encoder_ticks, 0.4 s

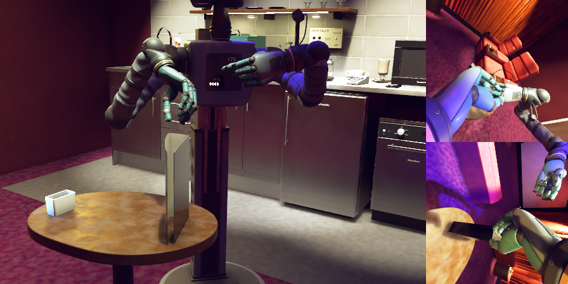R joints 37 38 -4 128 -124 100 142, 454 -207 257, 52 -28 -81, 44 90 -3, 22, tips 15 28 125, 21 65 126, 4 65 125, -12 65 122, -28 68 109. L joints 69 10 -29 65 -77 81 -142, 477 -73 388, -65 -73 -20, -76 63 14, 8, tips 15 -30 124, 15 -63 125, 6 -44 75, -10 -40 66, -21 -39 60. Torso joints 678. Camera 1589 -357 466, -95 21 -23, 21 98 2
2467,2481,2000,3503,635,3183,3658,22,15,28,125,21,65,126,4,65,125,-12,65,122,-28,68,109,2831,2163,1724,2784,1177,2969,435,8,15,-30,124,15,-63,125,6,-44,75,-10,-40,66,-21,-39,60,678

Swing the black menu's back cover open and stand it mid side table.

2486,2488,2012,3363,707,3106,3470,21,15,29,124,21,65,125,4,65,125,-12,65,122,-28,67,109,2831,2163,1724,2784,1177,2969,435,8,15,-30,124,15,-64,126,6,-44,75,-10,-40,66,-21,-39,60,678
